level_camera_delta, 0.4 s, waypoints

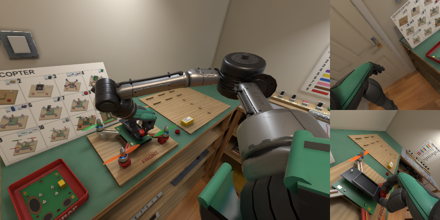R -53 337 387, 5 100 6, 67 -8 74, 15, tips 13 31 124, 23 62 125, 5 61 124, -11 43 56, -22 42 51. L -464 216 -38, -1 100 1, 71 1 -71, 96, tips 15 12 123, 21 -106 124, 4 -106 125, -13 -107 122, -28 -104 102. Base. Head -46 26. Camera 1303, 5 52 85, 99 -10 0

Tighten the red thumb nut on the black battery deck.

R499500502501547498486t505520493i499489496m500493497r500500500l501499500 L500501501500500500500 B500500500 E501500
